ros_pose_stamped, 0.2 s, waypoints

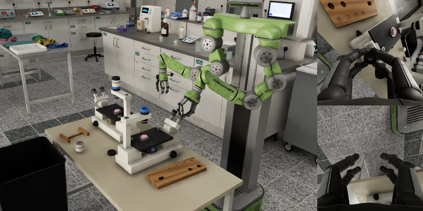R 178 -571 161, 0 0 -100, 20 98 0, 50, tips 19 -33 147, 18 33 146, -18 33 146, -18 -33 146. L 452 -44 234, 63 -2 -78, 67 -51 55, 2, tips 20 8 145, 18 -10 146, -18 -12 146, -18 13 146. Base. Camera 1575 1134 976, -57 -72 -39, -79 62 2
right_pose: {position: {x: 0.1779, y: -0.5714, z: 0.1609}, orientation: {x: 0.099, y: 0.995, z: 0.000, w: 0.001}}
right_gripper: {position: 0.0496}
right_thumb: {thumb_x: 0.0187, thumb_y: -0.0329, thumb_z: 0.1466}
right_index: {index_x: 0.0184, index_y: 0.0327, index_z: 0.1464}
right_middle: {middle_x: -0.0184, middle_y: 0.0327, middle_z: 0.1464}
right_ring: {ring_x: -0.0184, ring_y: -0.0326, ring_z: 0.1464}
left_pose: {position: {x: 0.4524, y: -0.0444, z: 0.2337}, orientation: {x: 0.819, y: 0.467, z: 0.286, w: 0.172}}
left_gripper: {position: 0.0021}
left_thumb: {thumb_x: 0.0198, thumb_y: 0.0078, thumb_z: 0.1451}
left_index: {index_x: 0.0184, index_y: -0.0103, index_z: 0.1457}
left_middle: {middle_x: -0.0184, middle_y: -0.0120, middle_z: 0.1457}
left_ring: {ring_x: -0.0184, ring_y: 0.0127, ring_z: 0.1462}
base: {forward: 0.0000, left: 0.0000, turn_left: 0.000}

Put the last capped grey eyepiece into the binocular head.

right_pose: {position: {x: 0.1780, y: -0.5716, z: 0.1607}, orientation: {x: 0.099, y: 0.995, z: 0.000, w: 0.001}}
right_gripper: {position: 0.0504}
right_thumb: {thumb_x: 0.0187, thumb_y: -0.0334, thumb_z: 0.1466}
right_index: {index_x: 0.0184, index_y: 0.0334, index_z: 0.1464}
right_middle: {middle_x: -0.0184, middle_y: 0.0334, middle_z: 0.1465}
right_ring: {ring_x: -0.0184, ring_y: -0.0334, ring_z: 0.1464}
left_pose: {position: {x: 0.4529, y: -0.0448, z: 0.2334}, orientation: {x: 0.819, y: 0.467, z: 0.286, w: 0.173}}
left_gripper: {position: 0.0250}
left_thumb: {thumb_x: 0.0187, thumb_y: 0.0220, thumb_z: 0.1470}
left_index: {index_x: 0.0184, index_y: -0.0214, index_z: 0.1466}
left_middle: {middle_x: -0.0184, middle_y: -0.0215, middle_z: 0.1466}
left_ring: {ring_x: -0.0184, ring_y: 0.0213, ring_z: 0.1471}
